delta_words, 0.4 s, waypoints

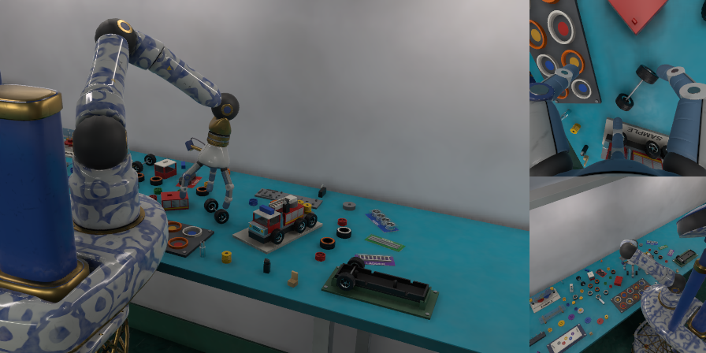R -145 684 1496, -20 97 -10, 87 23 44, 119, tips 0 -68 147, 58 34 146, -59 34 147. Base. Camera 757, 1 39 92, 100 -2 0

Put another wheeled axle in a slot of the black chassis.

R right 2 down 39 near 1 open 1t500500500i501501500m500500500 B500500500
